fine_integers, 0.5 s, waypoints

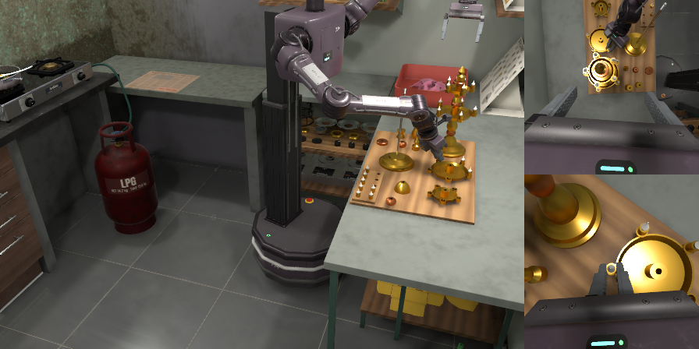R 620 11 831, 25 43 -87, 86 -50 0, 15. L 570 207 1236, 6 -35 -93, -99 -17 0, 110. Base. Camera 1108 -1688 1763, -54 67 -51, 79 61 -4
62022,1114,83056,-24370,-14012,-6515,1473,56971,20661,123551,22040,-18524,4057,11000,0,0,0

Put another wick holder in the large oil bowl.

61547,313,84612,-24367,-14000,-6554,2673,57002,20595,123535,22048,-18528,4042,11000,-1,0,1
